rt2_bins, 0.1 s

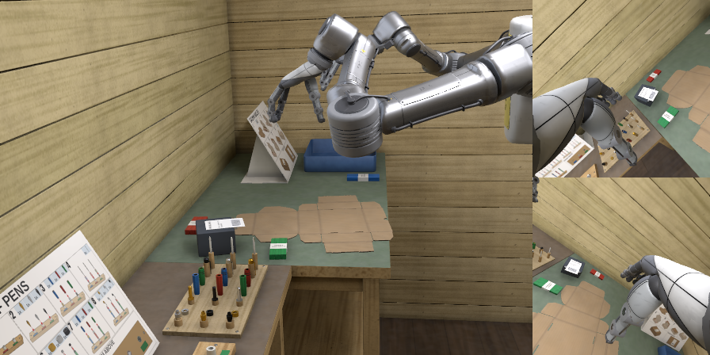R 605 -225 433, 20 4 -98, 96 20 20, 104, tips 9 -10 133, 25 112 135, 6 113 135, -11 113 131. L 626 147 420, 0 0 -100, -100 0 0, 104, tips 9 10 133, 25 -112 135, 6 -113 135, -11 -113 131. Base. Camera 111 1661 720, 36 -89 -27, -93 -36 -5

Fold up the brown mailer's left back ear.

0 128 127 127 128 128 128 0 128 128 128 128 128 128 128 128 128 128 128 128 128 127 128 128 128 128 0 128 128 128 128 128 128 128 128 128 128 128 128 127 111 131
